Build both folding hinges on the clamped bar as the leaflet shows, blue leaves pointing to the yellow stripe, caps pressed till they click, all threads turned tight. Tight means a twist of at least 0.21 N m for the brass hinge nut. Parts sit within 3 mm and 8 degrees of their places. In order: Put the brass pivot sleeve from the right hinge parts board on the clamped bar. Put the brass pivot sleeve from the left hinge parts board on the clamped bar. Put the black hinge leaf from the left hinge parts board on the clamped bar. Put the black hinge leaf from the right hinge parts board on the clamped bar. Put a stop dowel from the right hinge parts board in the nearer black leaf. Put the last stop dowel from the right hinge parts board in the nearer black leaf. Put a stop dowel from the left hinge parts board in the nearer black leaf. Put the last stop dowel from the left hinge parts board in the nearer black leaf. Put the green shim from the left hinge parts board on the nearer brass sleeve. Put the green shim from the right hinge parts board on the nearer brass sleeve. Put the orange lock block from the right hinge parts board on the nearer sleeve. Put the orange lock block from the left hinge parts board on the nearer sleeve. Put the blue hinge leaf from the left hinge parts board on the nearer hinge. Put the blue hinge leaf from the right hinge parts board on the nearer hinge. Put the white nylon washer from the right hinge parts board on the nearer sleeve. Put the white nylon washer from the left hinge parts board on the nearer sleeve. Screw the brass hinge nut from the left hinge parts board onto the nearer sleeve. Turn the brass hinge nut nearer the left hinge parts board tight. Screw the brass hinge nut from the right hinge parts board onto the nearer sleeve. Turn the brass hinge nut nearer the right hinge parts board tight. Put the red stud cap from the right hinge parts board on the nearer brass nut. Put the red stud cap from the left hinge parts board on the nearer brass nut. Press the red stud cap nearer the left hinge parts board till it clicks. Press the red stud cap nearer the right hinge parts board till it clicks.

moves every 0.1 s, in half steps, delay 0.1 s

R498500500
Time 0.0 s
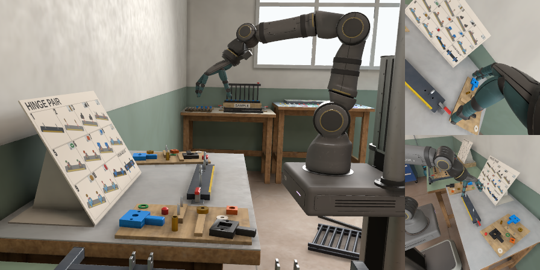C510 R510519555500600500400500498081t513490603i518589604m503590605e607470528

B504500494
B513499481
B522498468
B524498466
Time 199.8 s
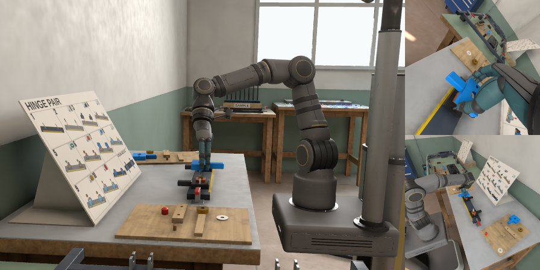C510 R503563500501600500494500400052t513508604i520573605m506573605e574500548

R498514502
R498514500
R498514500
R500514500
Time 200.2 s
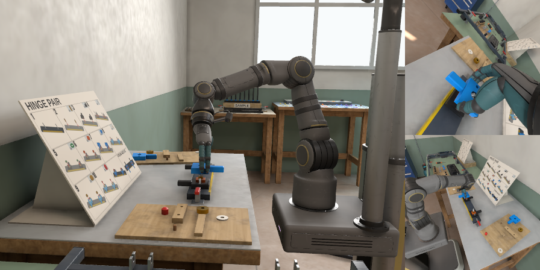C510 R503565500501600500494500400052t513508604i520573605m506573605e574501549

R500514502
R500514502
R500514500
R498512500
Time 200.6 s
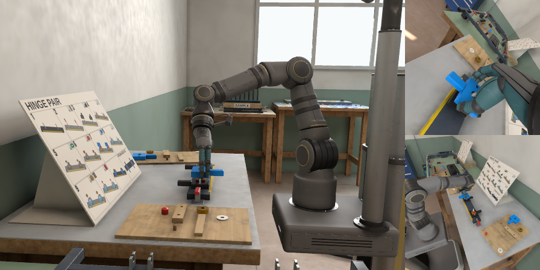C510 R503568500501600500494500400052t513508604i520573605m506573605e573501550

R498512500500498500500
R498512502
R500512502
R500512502
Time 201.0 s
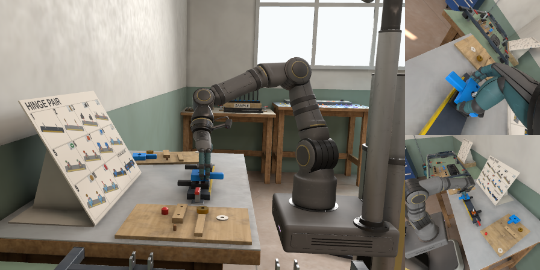C510 R503570500501600500495500400052t513508604i520573605m506573605e572502550

R500512502
hold
R498498500
hold
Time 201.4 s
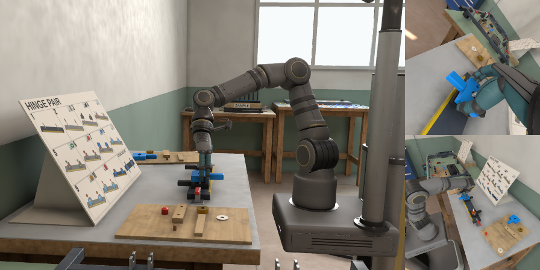C510 R503571500501600500495500400052t513508604i520572605m506572605e572502551

hold
hold
hold
hold
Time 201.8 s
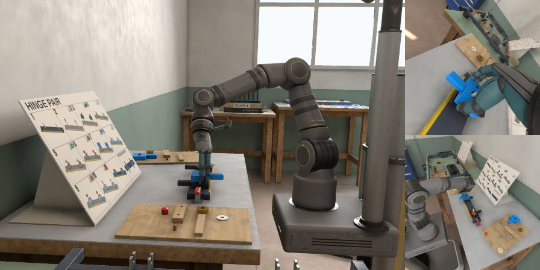C510 R503570500501600500495500400052t513507604i520572605m506572605e572502551

R500500502
R500498502
R500498502498498500500
hold
R500502502
